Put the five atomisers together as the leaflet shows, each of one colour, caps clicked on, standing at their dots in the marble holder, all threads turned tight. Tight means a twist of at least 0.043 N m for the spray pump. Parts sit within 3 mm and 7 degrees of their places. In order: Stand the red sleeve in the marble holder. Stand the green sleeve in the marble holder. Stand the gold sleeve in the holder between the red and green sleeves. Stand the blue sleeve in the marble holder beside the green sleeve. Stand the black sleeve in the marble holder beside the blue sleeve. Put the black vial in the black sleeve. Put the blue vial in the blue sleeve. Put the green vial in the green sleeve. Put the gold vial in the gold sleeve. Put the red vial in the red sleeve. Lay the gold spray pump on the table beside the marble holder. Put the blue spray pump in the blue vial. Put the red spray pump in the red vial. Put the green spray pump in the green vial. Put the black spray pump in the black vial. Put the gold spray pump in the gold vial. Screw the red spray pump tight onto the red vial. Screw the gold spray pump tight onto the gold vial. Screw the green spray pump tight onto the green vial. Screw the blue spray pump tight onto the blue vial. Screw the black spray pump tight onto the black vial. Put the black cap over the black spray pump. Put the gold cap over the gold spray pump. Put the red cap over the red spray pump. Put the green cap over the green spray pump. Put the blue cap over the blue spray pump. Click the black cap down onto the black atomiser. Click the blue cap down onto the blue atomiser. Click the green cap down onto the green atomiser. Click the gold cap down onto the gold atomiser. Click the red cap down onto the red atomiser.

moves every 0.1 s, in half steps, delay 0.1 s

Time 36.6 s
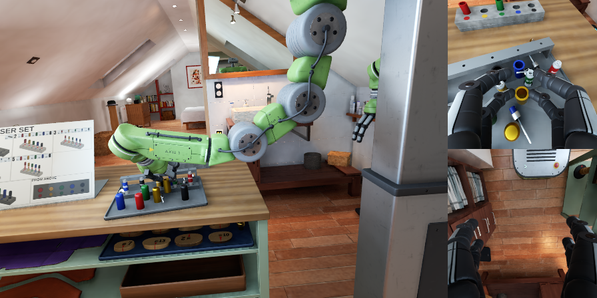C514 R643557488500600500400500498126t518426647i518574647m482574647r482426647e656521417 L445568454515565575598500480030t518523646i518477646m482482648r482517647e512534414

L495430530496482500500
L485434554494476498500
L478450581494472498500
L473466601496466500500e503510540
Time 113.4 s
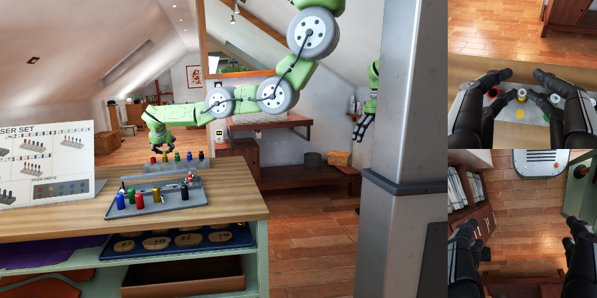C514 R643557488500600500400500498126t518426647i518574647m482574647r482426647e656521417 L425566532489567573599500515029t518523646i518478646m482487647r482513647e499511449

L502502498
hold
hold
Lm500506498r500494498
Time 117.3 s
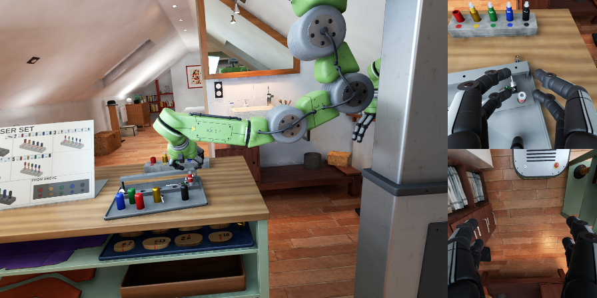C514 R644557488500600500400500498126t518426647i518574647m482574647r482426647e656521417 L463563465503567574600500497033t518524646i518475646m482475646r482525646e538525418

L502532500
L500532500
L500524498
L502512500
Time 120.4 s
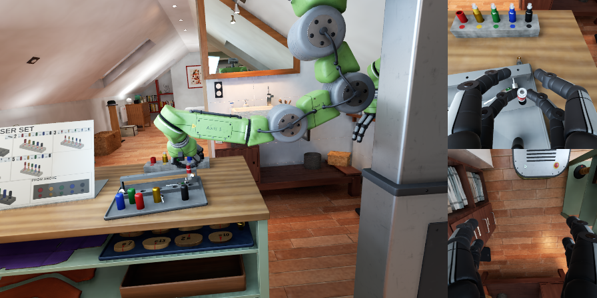C514 R644557488500600500400500498126t518426647i518574647m482574647r482426647e656521417 L461558467499568574600500502033t518524646i518475646m482486647r482513647e538523419

L446456571496476500500e467508521
L436468584498472500500
L432476590498468500500
L430480592498464500500
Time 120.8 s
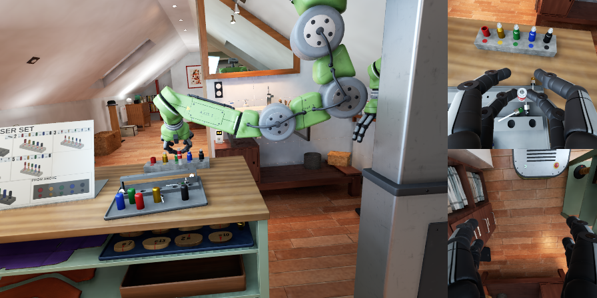C514 R644557488500600500400500498126t518426647i518574647m482574647r482426647e656521417 L451551481488570571599499517033t518524646i518475646m482486647r482513647e532524422

L430482592498464502500
L430482592500462504500
L430484588502462504500
L432486586502464504500
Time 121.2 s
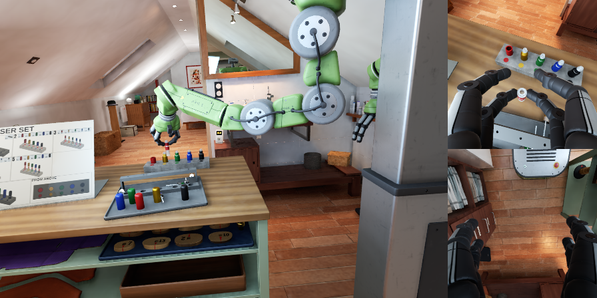C514 R643557488500600500400500498126t518426647i518574647m482574647r482426647e656521417 L435547501471571564591499542033t518524646i518475646m482486647r482513647e522521432

L436488582502468504500
L440492576504472504500
L448502567504474504500
L455512557502478504500
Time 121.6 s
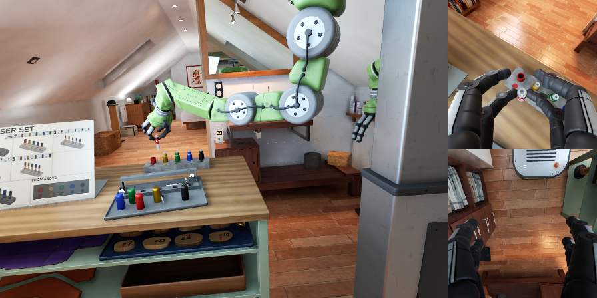C514 R643557488500600500400500498126t518426647i518574647m482574647r482426647e656521417 L420545520456569557578499562033t518524646i518475646m482486647r482513647e513515444

L467526543502482504500
L477536529502486504500
L488542514502490504500
L496538502502492502500
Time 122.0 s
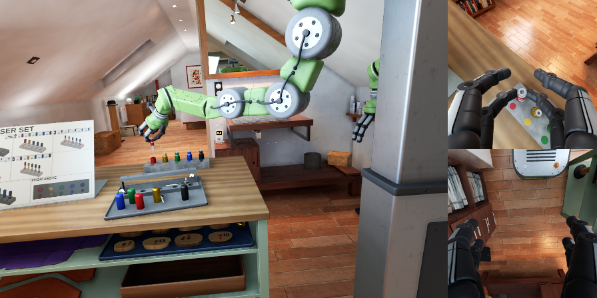C514 R643557488500600500400500498126t518426647i518574647m482574647r482426647e656521417 L411551531446567551569500573033t518524646i518475646m482486647r482513647e507512454

L502524496
hold
L502500496500500502500
hold
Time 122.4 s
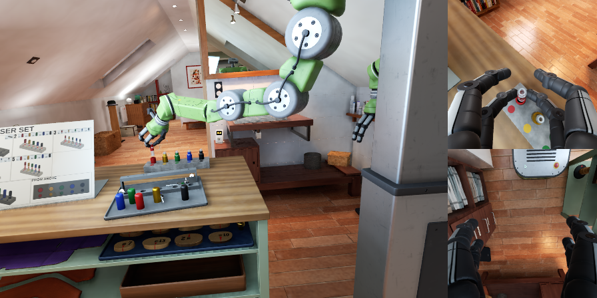C514 R643557488500600500400500498126t518426647i518574647m482574647r482426647e656521417 L411555531445567550567500575033t518524646i518475646m482486647r482513647e508514454

hold
hold
hold
L504496498
hold
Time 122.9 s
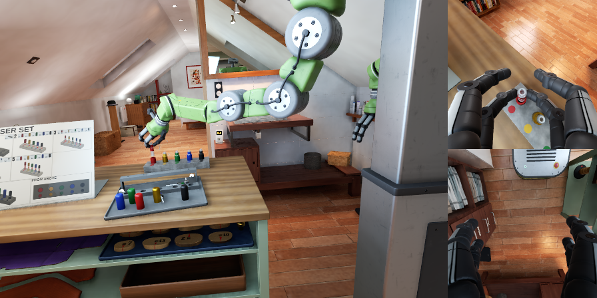C514 R643557488500600500400500498126t518426647i518574647m482574647r482426647e656521417 L411555531444567550567500575033t518524646i518475646m482486647r482513647e508514454

hold
hold
L502500496
L500504494
L500508496
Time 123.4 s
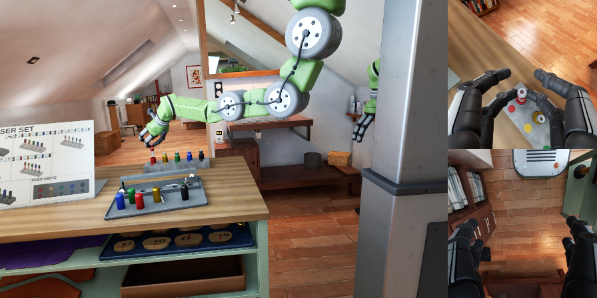C514 R643557488500600500400500498126t518426647i518574647m482574647r482426647e656521417 L411556530444567550567500575033t518524646i518475646m482486647r482513647e508514453

L502512498
L504522498
L502532498
L502536498
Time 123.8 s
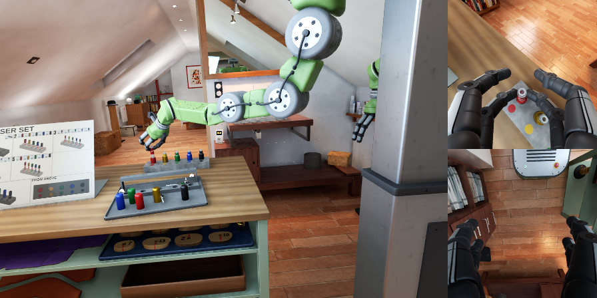C514 R643557488500600500400500498126t518426647i518574647m482574647r482426647e656521417 L411560530444567550567500575033t518524646i518475646m482486647r482513647e508515453

L502534498
L502522498
L502508498
hold
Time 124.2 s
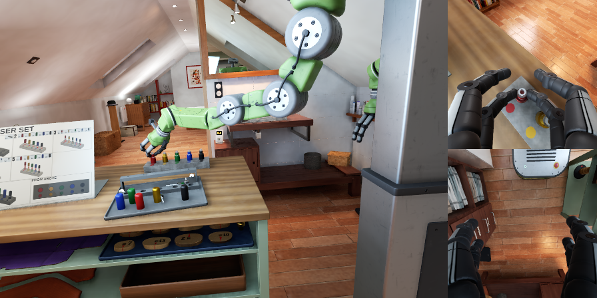C514 R643557488500600500400500498126t518426647i518574647m482574647r482426647e656521417 L410567530444567550567500575033t518524646i518475646m482486647r482513647e508517454

L502498498
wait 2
Lm500505498r500494498
Lm500502499r500498499
Lt500501500i500499500m500499500r500501500
Lt500502500i500498500m500499500r500502500
Lt500503500i500497500m500498500r500502500
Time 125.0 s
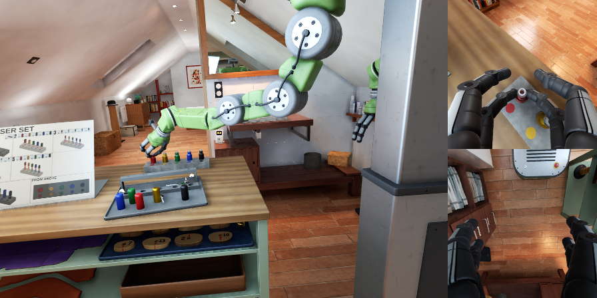C514 R643557488500600500400500498126t518426647i518574647m482574647r482426647e656521417 L410567530444567550567500575033t518524646i518475646m482485647r482514647e507517454

Lt500503500i500497500m500497500r500502500
Lt500504500i500496500m500496500r500504500
Lt500501500i500498500m500492500r500508500
Lt500499500i500501500m500491499r500510499
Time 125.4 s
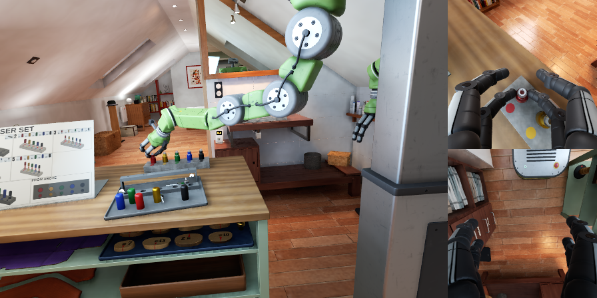C514 R643557488500600500400500498126t518426647i518574647m482574647r482426647e656521417 L410567530444567550567500575040t518528647i518472647m482483647r482517647e508517454

Lt500497500i500503500
L504494498
L504474498m500498500
L506454496496502500500
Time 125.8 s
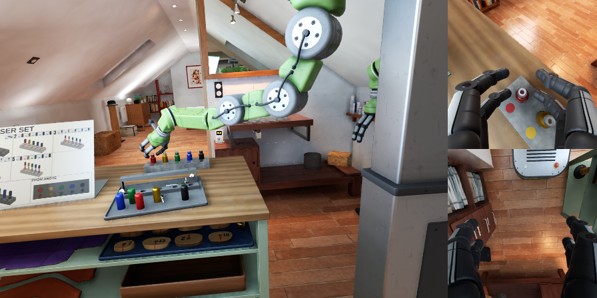C514 R643557488500600500400500498126t518426647i518574647m482574647r482426647e656521417 L411567530444567550567500575037t518527647i518473647m482474646r482526646e508517454

L520448483482504496500
L541456471464508493500
L559472456452512489500
L571492444444514485500
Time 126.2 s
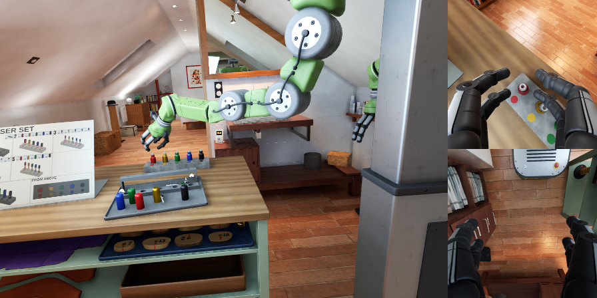C514 R643557488500600500400500498126t518426647i518574647m482574647r482426647e656521417 L415558527447574542569509572036t518526647i518474647m482474647r482527646e509513454

L575506442440516482500
L573512444437520478500
L571514446439522474500e499468528
L571514446441522472500e497482530
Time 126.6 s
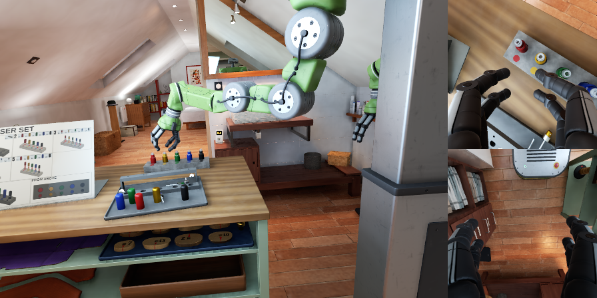C514 R644557488500600500400500498126t518426647i518574647m482574647r482426647e656521417 L432559513463593508581528551036t518526647i518474647m482474647r482527646e513505458

L571516446443522467500e493490530
L573516446447522463500e491494530
L571520446451520463500e493494526
L567526446455520463500e493500524
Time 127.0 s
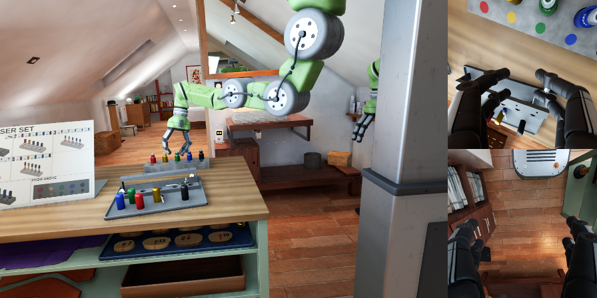C514 R643557488500600500400500498126t518426647i518574647m482574647r482426647e656521417 L446562502481596478593525528036t518526647i518474647m482474647r482527646e512505462

L557532455463516465500e491504522
Re500498502 L547538465469512469500e489508520
L531542477479508477500
L516542488488506484500
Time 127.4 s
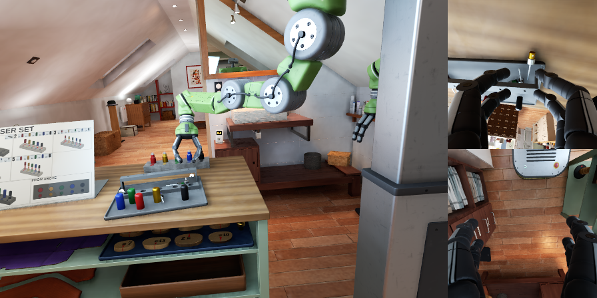C514 R643557488500600500400500498126t518426647i518574647m482574647r482426647e656521417 L459571492501587451599504511036t518526647i518474647m482474647r482527646e511507467

L506526494
L504506496498500498500
hold
hold
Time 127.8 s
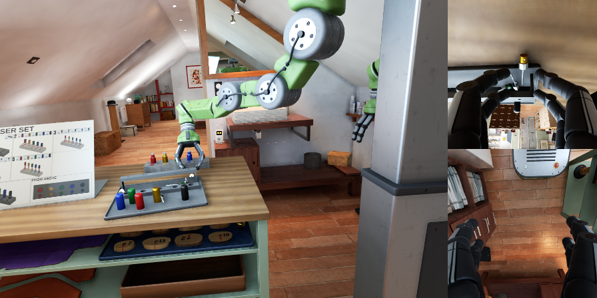C514 R643557488500600500400500498126t518426647i518574647m482574647r482426647e656521417 L460575491505585447600500509036t518526647i518474647m482474647r482527646e509507468

Lt500497500i500503500m500503500r500498500
Lt500495500i500505500m500505500r500495500
hold
Lt500495500i500505500m500505500r500495500
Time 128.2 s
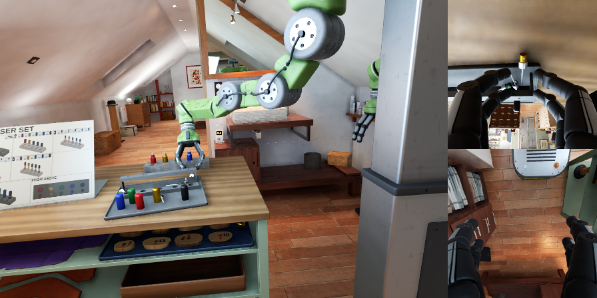C514 R644557488500600500400500498126t518426647i518574647m482574647r482426647e656521417 L460575491505585447600500509032t518524646i518476647m482476647r482525646e509507468

Lt500495500i500505500m500505500r500495500
Lr500495500
Lt500496499i500506498m500506498r500494498
Lt500499500i500501500m500501500r500499500
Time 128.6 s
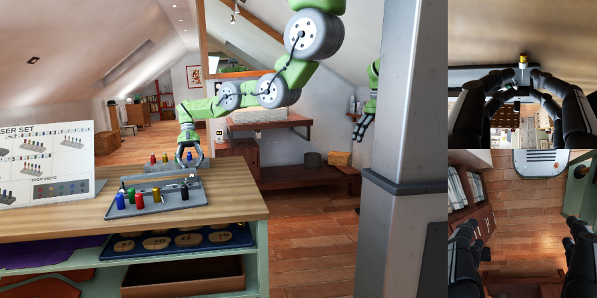C514 R643557488500600500400500498126t518426647i518574647m482574647r482426647e656521417 L460575491505585447600500509019t518517646i518482646m482482647r482518646e509507468

Lr500500501
Lt500501501r500501501
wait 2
L504516500500504502500
L504532500
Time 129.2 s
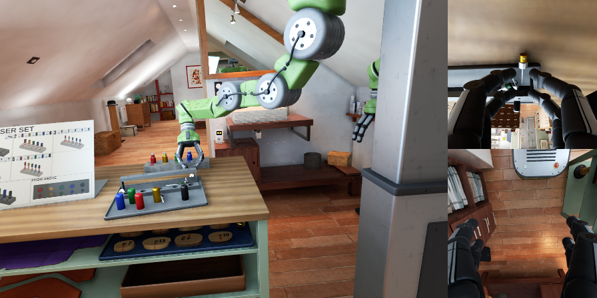C514 R643557488500600500400500498126t518426647i518574647m482574647r482426647e656521417 L460575491505585447600500509018t518517647i518483646m482483646r482517647e509507468

L504534498500504500500
L500524500502502500500
L502514498
hold
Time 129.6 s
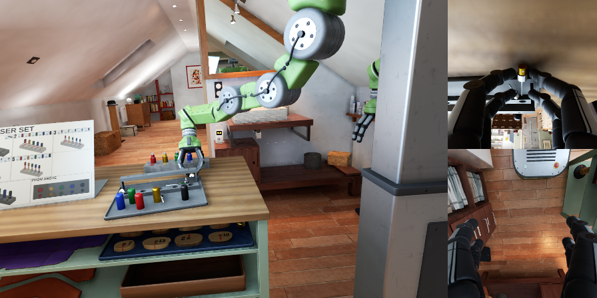C514 R643557488500600500400500498126t518426647i518574647m482574647r482426647e656521417 L461582491503585447600500506018t518517647i518483646m482483646r482517647e509510469

hold
L502496498
L502494498
hold
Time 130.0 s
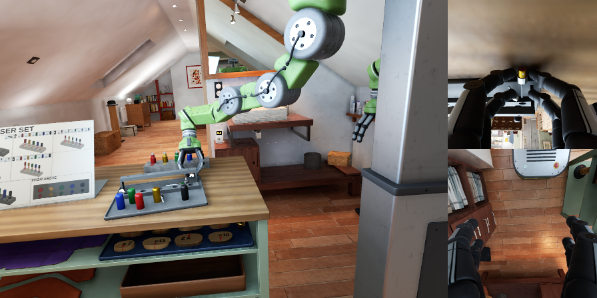C514 R644557488500600500400500498126t518426647i518574647m482574647r482426647e656521417 L461582491503585448600500506018t518517647i518483646m482483646r482517647e510511469

hold
hold
Lt500496500i500511498
hold
Li500511498
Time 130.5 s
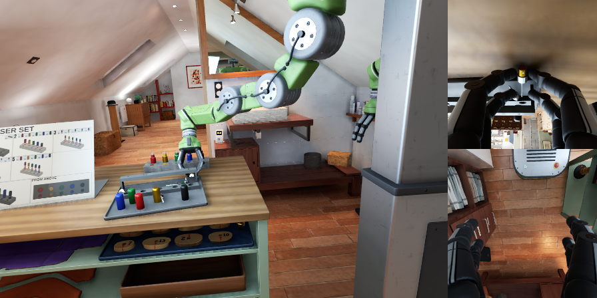C514 R643557488500600500400500498126t518426647i518574647m482574647r482426647e656521417 L460582491503585448600500506009t518515647i518489645m482483646r482517647e510511469

Lt500498499i500508498
Lt500496498i500511497
Lt500494498i500512497
Lt500492497i500512496
Lt500490496i500514494
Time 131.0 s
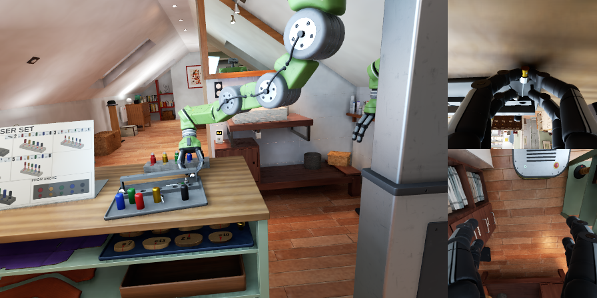C514 R643557488500600500400500498126t518426647i518574647m482574647r482426647e656521417 L460582491503585448600500506007t518515647i518493646m482483646r482517647e510510469

Lt500488495i500515492
Lt500486495
hold
hold
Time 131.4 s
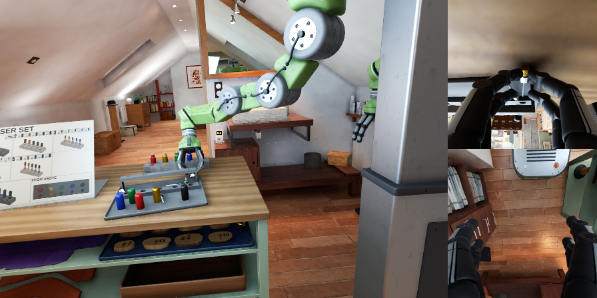C514 R643557488500600500400500498126t518426647i518574647m482574647r482426647e656521417 L460582491503585448600500506005t518514647i518493646m482483646r482517647e510510469

L502492498t500498499i500505497
L502484498t500498499i500508495
L498486506t500497499i500509495
L496490516t500494498i500511494
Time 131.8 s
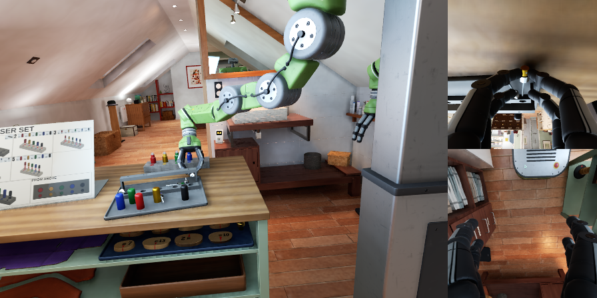C514 R643557488500600500400500498126t518426647i518574647m482574647r482426647e656521417 L460580491503585448600500506006t518516647i518493645m482483646r482517647e509509469

L495492522t500491496i500513493
L495490520t500488495i500515493
L498476510
L500460502502500502500t500497499i500503499
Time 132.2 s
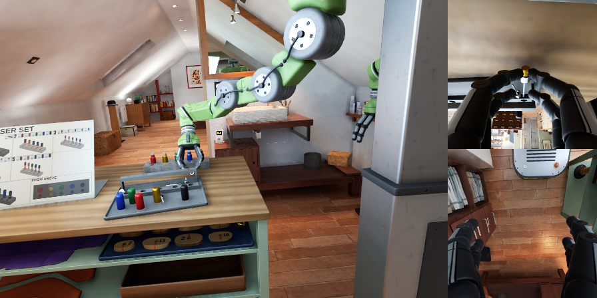C514 R643557488500600500400500498126t518426647i518574647m482574647r482426647e656521417 L459579495503585447600500506006t519515647i518494645m482483646r482517647e507505473

L500448498512500506500t500495499i500505499e515504476
L496442498524498509500t500493499i500507498
L486446504540496515500t500491498i500510496
L476452513554496519500t499490497i500512494
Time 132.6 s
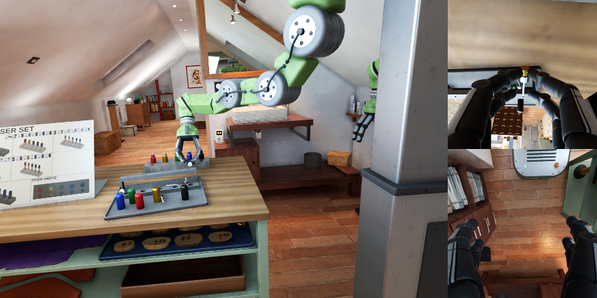C514 R643557488500600500400500498126t518426647i518574647m482574647r482426647e656521417 L458569497500590456600503507006t519515647i518493646m482483646r482517647e510505468

L469458521561496520500t499489495i500515492
L465466523562496518500
L465472525564494516500
L465476527564494516500
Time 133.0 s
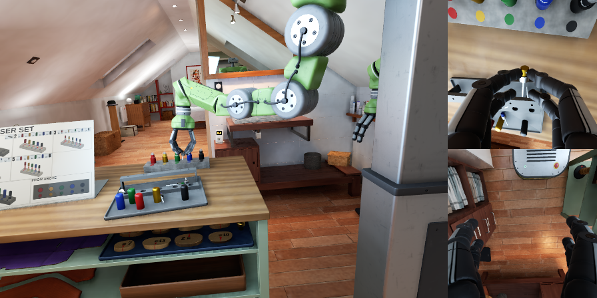C514 R643557488500600500400500498126t518426647i518574647m482574647r482426647e656521417 L450560503486599504598514515005t518514647i518493646m482483646r482517647e517516450

L465478527566496516500
L465480529566498514500t501499499i500505497
L463482531568498512500t502498499i500508495
L461482535568498510500t502497498i500510494
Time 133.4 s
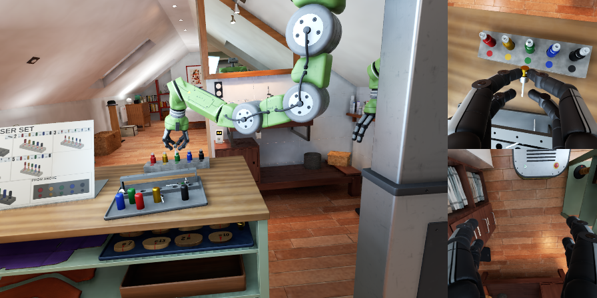C514 R643557488500600500400500498126t518426647i518574647m482574647r482426647e656521417 L442555510476587544596514524005t518514647i518493646m482483646r482517647e519524442

L457482539568498510500t502494497i500512493e503544472
Re500500500 L455484541568500508500t500492496i500513493e492540482
L457492541562502506500t499489496i500514494
L459500539554502507500
